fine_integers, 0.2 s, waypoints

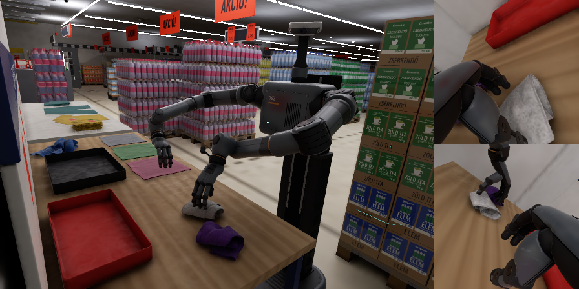R 514 -327 102, 10 33 -94, 26 90 34, 50, tips 17 13 123, 27 80 125, 6 80 125, -16 80 121. L 515 -29 64, 0 0 -100, -92 -40 0, 79, tips 16 1 123, 28 -94 125, 6 -95 125, -17 -95 121. Base. Camera 1026 654 537, -61 -74 -29, -78 63 4
51436,-32689,10157,4289,30164,5331,5016,1658,1337,12330,2655,7985,12456,560,8020,12461,-1555,8000,12093,51480,-2872,6394,-26220,17257,-26,7930,1648,120,12333,2792,-9432,12467,560,-9487,12457,-1689,-9479,12080,0,0,0

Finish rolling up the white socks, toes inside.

51435,-32690,10157,4289,30164,5331,5047,1664,1313,12330,2620,8006,12456,560,8025,12457,-1520,8021,12095,51343,-2804,6010,-26222,17253,-23,8856,1649,545,12332,2839,-9853,12465,560,-9781,12451,-1736,-9846,12086,-2,1,0
